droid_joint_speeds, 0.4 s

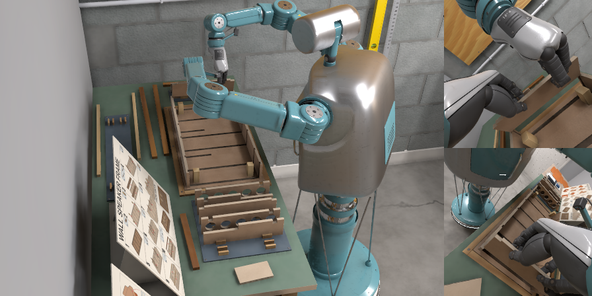R joints 117 21 -98 74 126 -84 -73, 529 -79 135, 15 -20 -97, -54 80 -25, 3, tips 16 38 124, 22 55 126, 5 56 125. L joints 117 24 -107 86 106 -27 0, 608 -25 136, 14 -26 -96, -51 81 -29, 3, tips 16 -38 124, 23 -56 125, 3 -56 125. Torso joints 221. Base. Camera -214 1570 1197, 32 -72 -61, -91 -41 1

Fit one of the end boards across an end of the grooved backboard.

[-0.01, -0.07, -0.01, -0.08, 0.01, -0.06, 0.01, 1.00, 0.000, 0.000, 0.000, 0.000, 0.000, 0.000, 0.000, 0.000, 0.000, -0.06, 0.03, 0.04, -0.01, 0.06, -0.03, -0.05, 1.00, 0.000, 0.000, 0.000, 0.000, 0.000, 0.000, 0.000, 0.000, 0.000, 0.000, 0.000, 0.000, 0.000]
